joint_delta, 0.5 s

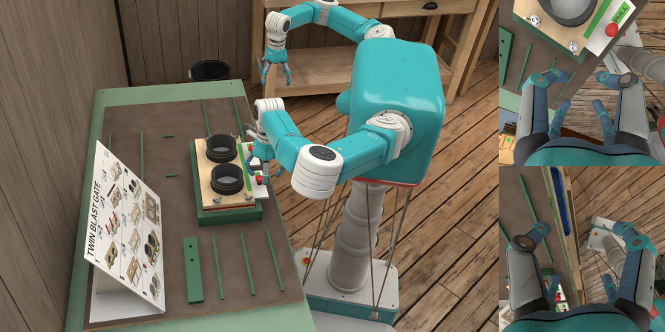R joints 67 66 -52 118 -88 99 95, 401 -263 197, 0 0 -100, -87 50 0, 111, tips 0 -62 123, 62 0 123, 0 62 123, -62 0 123. L joints 91 83 -81 132 -78 81 -14, 343 288 211, 1 1 -100, 16 -99 -1, 56, tips 0 35 123, 34 0 123, 0 -35 123, -34 0 123. Torso joints 483. Base. Camera 208 1291 1135, 13 -73 -67, -98 -20 2

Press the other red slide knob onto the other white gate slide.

R499500499500498499499501t500499500i500500500m500500500r499500501 L468708486512520501392501t500500500i500500500m500500500r500500500 T501 B500500500
